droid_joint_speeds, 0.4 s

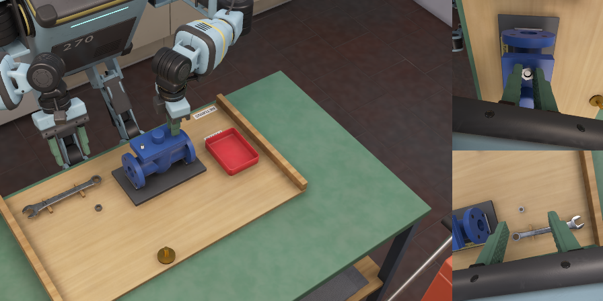R joints 129 55 -82 115 -97 93 61, 521 -259 215, 39 -1 -92, -2 -100 1, 55. L joints 125 10 -84 79 -85 99 150, 531 7 166, 0 1 -100, 99 -17 0, 16. Torso joints 392. Base. Camera 1468 -558 1341, -52 41 -75, 57 82 5

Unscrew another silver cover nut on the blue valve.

[0.00, 0.00, 0.00, 0.00, 0.00, 0.00, 0.00, 0.50, 0.00, 0.01, 0.00, 0.01, 0.01, -0.01, 0.55, 0.75, 0.000, 0.000, 0.000, 0.000]
